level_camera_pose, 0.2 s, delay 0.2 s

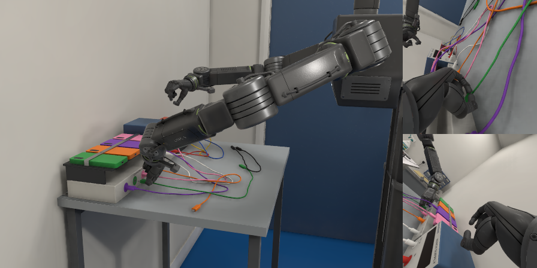R -106 225 1390, -47 77 -43, -38 -61 -69, 7, tips 15 26 90, 15 53 92, 6 36 62, -9 34 55, -18 33 50. L -146 413 1068, -39 91 14, -27 4 -96, 0, tips 15 -31 91, 16 -46 92, 5 -37 56, -8 -34 51, -18 -34 46. Base. Camera 1255, 0 24 97, 100 -1 0
R473556597453577457462439431007t500500500i500500500m500500500r500500500l500500500 L463603517461591514473504404000t500500500i500500500m500500500r500500500l500500500 B500500500

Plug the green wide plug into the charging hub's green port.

R473556597453577457462438431007i500501500 L461603518464592513474503403000t500497499i500503498
